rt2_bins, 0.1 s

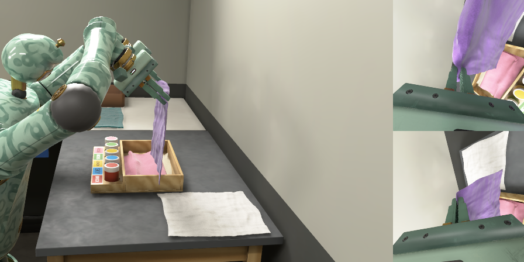R 554 -142 315, 76 -1 -65, -65 0 -76, 3. L 557 55 315, 75 0 -66, -66 1 -75, 9. Base. Camera 402 -1280 585, 20 94 -29, 98 -19 6

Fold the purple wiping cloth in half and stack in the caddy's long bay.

0 130 140 128 128 128 128 244 131 139 129 128 128 128 245 128 128 128
